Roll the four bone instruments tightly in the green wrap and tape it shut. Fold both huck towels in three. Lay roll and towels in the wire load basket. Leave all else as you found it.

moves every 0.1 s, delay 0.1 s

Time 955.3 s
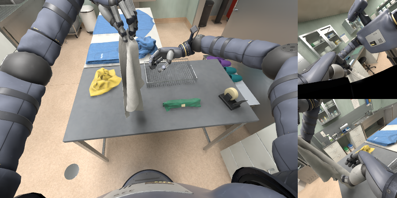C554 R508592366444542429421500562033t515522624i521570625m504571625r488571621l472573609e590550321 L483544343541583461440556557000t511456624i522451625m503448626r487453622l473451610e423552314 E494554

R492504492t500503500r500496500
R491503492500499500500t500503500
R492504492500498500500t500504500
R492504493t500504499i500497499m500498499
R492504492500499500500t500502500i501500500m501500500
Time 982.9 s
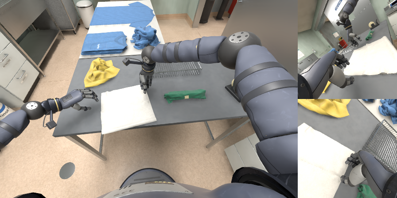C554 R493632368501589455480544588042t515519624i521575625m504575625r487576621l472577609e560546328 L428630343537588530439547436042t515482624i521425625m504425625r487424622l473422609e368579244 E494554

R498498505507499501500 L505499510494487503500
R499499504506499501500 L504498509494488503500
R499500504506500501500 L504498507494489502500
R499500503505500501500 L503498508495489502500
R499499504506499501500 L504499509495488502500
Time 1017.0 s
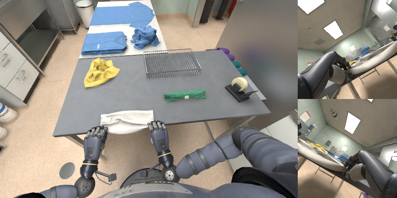C554 R502644317473552581489415552004t515536625i521557626m504553627r487557622l472563610e589609290 L447644310508552585501585447010t515469624i521445626m504444625r487443621l472436610e381600224 E494554

R501503498t500507499i500494499r500495500l500494500 L500502499t500495500i500506500m500505500r500505500l500506500
Rt500509499i500493499m500496498r500494500l500494500 L500502499t500495500i500506499m500505500r500505500l500506500
Rt501505499i500493499r500494500l500494500 L500501499t500495500i500506499m500505500r500505500l501507499
R500501500i500493498r500495500l501494499 Lt500494500m500506500r500505500l501507499
Rt502518494i499492497m501491496l501493499 Lt500493499m500505499l500506500
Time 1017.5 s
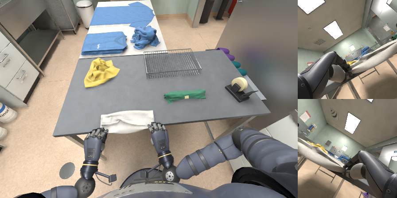C554 R502645316473552581489415551003t514534626i522550626m503553627r487548622l472554610e588610289 L447644310508552585501585447001t515466625i522451625m504449627r487451622l473446609e381601224 E494554

Rt503531488i498488495m502488495 Lt501491498i499503499m500504498l500505500
Rt505541482i498484493m502485493 Lt502478492i498510496m501508496
Ri498484492 Lt504468486i498516493m501511494
Lt505465483i498518491m501512493
Rt505539482 Lt505466484
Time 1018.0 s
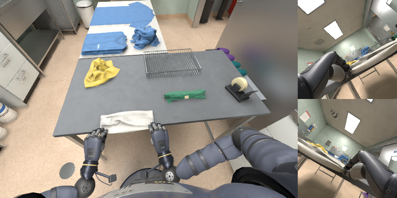C554 R502644316473552581489415551001t514536626i520551626m506554628r487547622l473549609e588610289 L447644310508552585501585447000t514463625i520450625m503450627r487453622l472451609e381601224 E494554

Li499519491
hold
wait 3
R499494502499501500500 L499495502499499499500
R499487504498501500500 L499488504498499499500
R499480507497502499500 L499480507497498499500
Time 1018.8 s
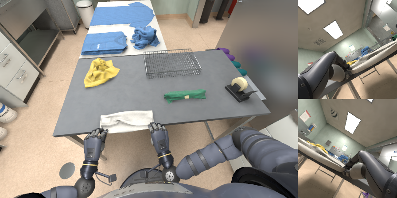C554 R502643316473553580490415552001t515537626i520552626m506554628r487547622l473548609e589609290 L447643310507553584502585447000t514462625i522451625m502451626r487453622l472451609e380599224 E494554

R499475510496503499500e502491510 L499475510496498500500
R498474513496502499500 L499474513496498500500
R498475516496500499500 L499475515495499500500
R498476517495500499500 L498476517495500499500
R498477517495500499500 L498477517495501499500
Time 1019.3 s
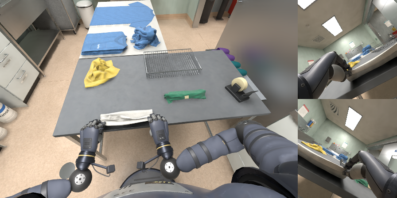C554 R502630323477560577489420559001t515537626i520552626m506554628r487547622l473548609e591603295 L446630316505560580504580440000t514462625i522450625m502451626r487453622l472451609e377595227 E494554

R498477517495500500500e503486513 L498477517495500500500
R498476518495500500500e502485514 L498476518495500500500
R498476518495500499500e502486513 L498477518495500500500
R498477517495500499500e502486512 L498477517495500500500
R498477517495500499500e501485512 L498476516495500500500
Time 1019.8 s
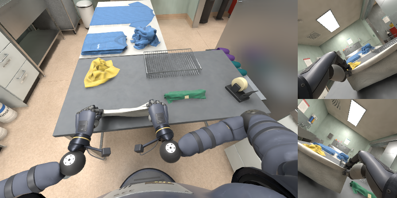C554 R500618332477567570489426567001t515536626i520552626m506554628r487547622l473548609e593596302 L445618326506567574504574432000t514462625i522450625m502451626r487453622l472451609e374591234 E494554

R498476516495500499500e500485512 L498475516495500499500
R498476515496500499500e500485511 L498476516496500499500
R498475515496500499500e500485511 L498476515496500500500
R499475515496500500500e499484511 L498475514496500500500
R499475514496500500500 L499475514496500500500
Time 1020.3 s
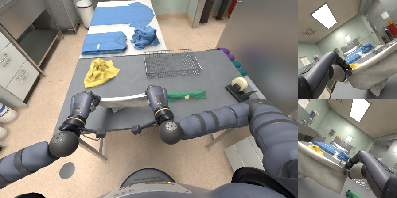C554 R499605341478573564487433573001t515536626i520552626m506554628r487547622l473548609e593587308 L444605334506573568505568426000t514462625i522450625m502451626r487453622l472451609e372587242 E494554

R499475514496500499500 L499475514496500500500
R498475514496500499500 L498475514496500500500
R498475515496500499500 L498475514496500499500e499489520
R498475515496500499500 L498475514496500499500e500489521
R498474514497500500500 L499475514496500500500e501490521
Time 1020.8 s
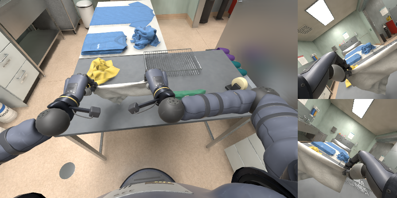C554 R498592348480579558486439578001t514536626i520552626m506554628r487547622l473548609e591579314 L443591342507578562505562421000t514462625i522450625m502451626r487453622l472451609e371582253 E494554

R499474514497500500500 L498475514496500500500
R499475514496500499500e497480509 L498475514496500500500
R498476514496500499500e496480509 L499475514497500500500
R498477513496500500500 L499477513497500500500
R499479511497500500500 L498480511497500499500
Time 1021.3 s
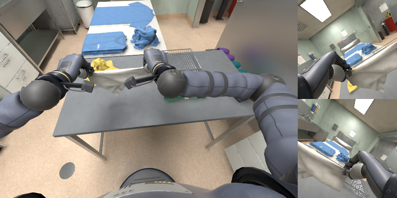C554 R497579356480583553486444582001t514536626i520551626m506554628r487547622l473548609e589569318 L442579349507582556505556417000t514462625i522450625m502451626r487453622l472451609e373577264 E494554

R500484509498500499500 L499484509498500499500
R500488506498500499500 L499488506498500500500
R499494503499500500500 L500493503
hold
R500500500
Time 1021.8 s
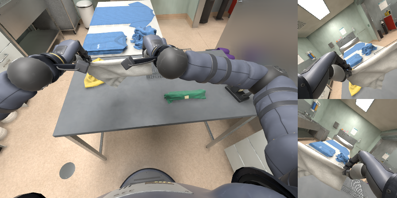C554 R497572359481585550485447584001t514536626i520551626m506553628r487547622l473548609e588566319 L442572352508585553505553415000t514462625i522450625m502451626r487453622l472451609e374575268 E494554

hold
hold
hold
L499500500
hold
L499500500
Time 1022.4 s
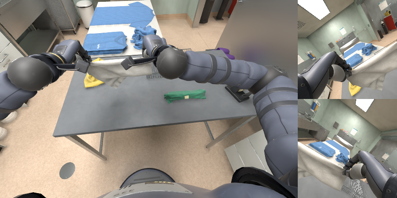C554 R497572359481585550485447584001t514536626i520551626m506553628r487547622l473548609e588566319 L442572353508584553505553415000t514462625i522450625m502451626r487453622l472451609e374575268 E494554

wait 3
Rm498506500r501506500l499505500
L500500500
Rm498506500r501506500l499505500
Rm499506499r501506500l500506500
Rm500506499r500506500l500507500
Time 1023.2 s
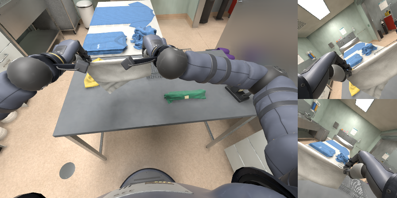C554 R497572359481585550485447584001t513542625i520554626m504562629r488553622l472554609e588566319 L441572353508584553505553415000t514462625i522450625m502451626r487453622l472451609e374575268 E494554

Rm500506499r500506500l500507501
Rm500506499r500506499l500509501
Rm500506499r500506499l500509500
Rm500504498r500507500l501508500
Rr499508501
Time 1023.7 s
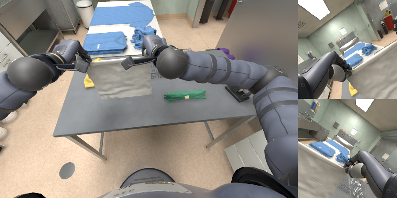C554 R497572359481585550485447584001t510548623i521556627m504572627r488563621l472567609e588566319 L441572353508584553505553415000t514462625i522450625m502451626r487453622l472451609e374575268 E494554

Rr499509501
hold
hold
hold
Rm500498499 Lm503510495
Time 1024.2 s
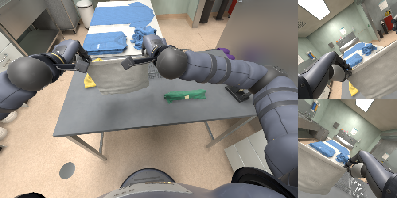C554 R497572359481585550485447584000t507555619i521554626m504574626r487573622l473570609e588566319 L442572353508584553505553415000t514462625i522450626m502451626r487453622l472451609e374575268 E494554

hold
hold
hold
hold
hold
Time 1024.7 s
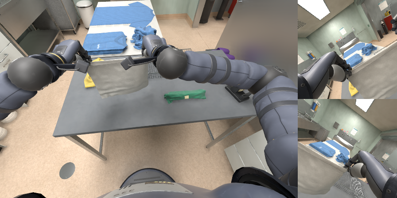C554 R497572359481585550485447584000t507557619i521552626m504575626r487573622l473570609e588566320 L442572353508584553505553415000t514462625i522450626m502451626r487453622l472451609e374575268 E494554

hold
hold
hold
hold
hold
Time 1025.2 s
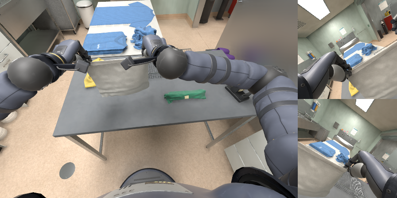C554 R497572359481585550485447584000t507557619i521551626m504575626r487573622l473570609e588566320 L442572353508584553505553415000t514462625i522450626m502451626r487453622l472451609e374575268 E494554

hold
hold
hold
hold
hold
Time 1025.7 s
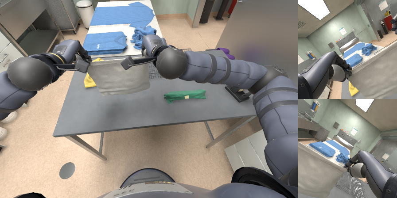C554 R497572359481585550485447584000t507557619i521551626m504575626r487573622l473570609e588566320 L442572353508584553505553415000t514462625i522450626m502451626r487453622l472451609e374575268 E494554

hold
hold
hold
hold
hold
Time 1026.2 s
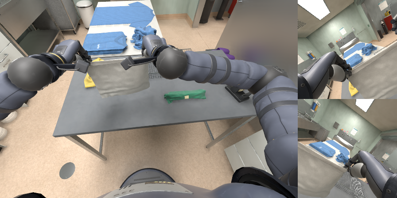C554 R497572359481585550485447584000t507557619i521551626m504575626r487573622l473570609e588566320 L442572353508584553505553415000t514462625i522450626m502451626r487453622l472451609e374575268 E494554

hold
hold
hold
hold
hold
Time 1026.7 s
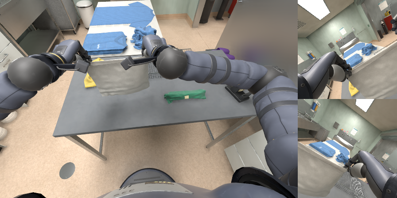C554 R497572359481585550485447584000t507557619i521551626m504575626r487573622l473570609e588566320 L442572353508584553505553415000t514462625i522450626m502451626r487453622l472451609e374575268 E494554

hold
hold
hold
hold
hold
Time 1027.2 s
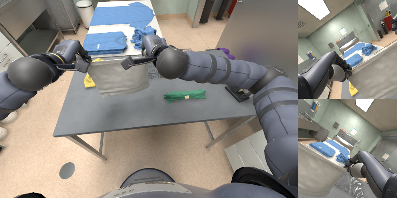C554 R497572359481585550485447584000t507557619i521551626m504575626r487573622l473570609e588566320 L442572353508584553505553415000t514462625i522450626m502451626r487453622l472451609e374575268 E494554

hold
hold
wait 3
R502502497499500500500 L501502498498499501500
R503505495497500499500 L502505495497499501500
R503509494495501499500 L501508493495499500500
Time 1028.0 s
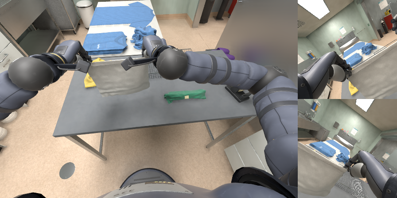C554 R497573358481586548485449585000t507557618i521551626m504575626r487573622l473570609e588567319 L442573352507586551506551414000t514462625i522450626m502451626r487453622l472451609e374576269 E494554

R501511492494501499500 L500511492494500500500
R500512491493500499500 L500512492493500500500
R500513492493500498500 L500513491493500500500
R501513491493500498500e500499501 L501513491493500500500
R502512490493500499500e501500500 L501512490493500500500
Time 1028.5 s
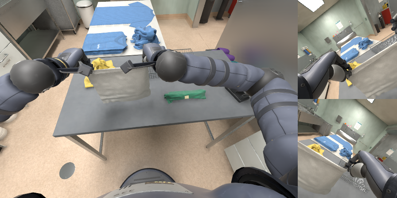C554 R497580353483591538485460590000t507558618i521550625m504575626r487573622l473570609e587568319 L443580347508591541506540409000t514462625i522450626m502451626r487453622l472451609e374576268 E494554

R502510489493500499500 L501511489493500500500
R502510489493500499500 L500510489493500500500
R502511488493500499500 L500511488493500500500
R502510488493500498500 L501510487493500500500
R502509487493500498500 L501510487493500500500
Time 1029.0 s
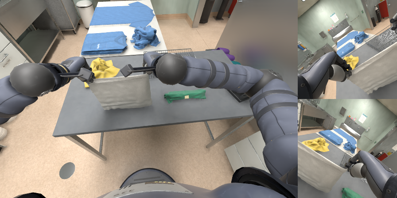C554 R498586347485596525484472595000t507558618i521550625m504575626r487573622l473570609e587570319 L444586340508595529506528404000t514462625i522450626m502451626r487453622l472451609e374576268 E494554

R502510487493500499500 L501510487493500500500
R502510486494500499500 L501511486493500500500
R502510486494500499500 L501511486493500499500
R502511486494500499500 L501511486493500499500
R502511487494500499500 L501511486493500500500
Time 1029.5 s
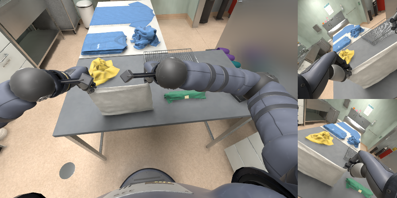C554 R499591339487598514484484597000t507558618i521550625m504575626r487573622l473570609e586573318 L445591333510598517507516402000t514462625i522450626m502451626r487453622l472451609e373576266 E494554

R502512486494500499500 L501513486494500500500e497498495
R502512486494500499500 L501513486494500500500
R502513486494499499500 L501513486494500500500
R502513486494499498500 L501513486494500500500
R502513486494500498500e500503499 L501513486494500500500
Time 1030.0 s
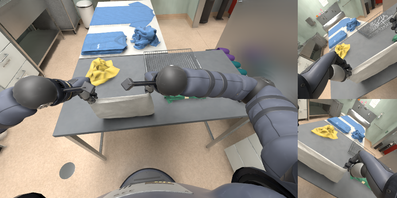C554 R500598331489599503483495598000t507558618i521550625m504575626r487573622l473570609e586576317 L446598325510599506507505400000t514462625i522450626m502451626r487453622l472451609e372577264 E494554

R502513486494500499500 L501513486494500500500
R502513486494500499500 L501513486494500500500
R502513486495500499500 L501513486494500500500
R502513486495500499500 L501514485494500500500
R502513486494500499500 L501514486494500500500
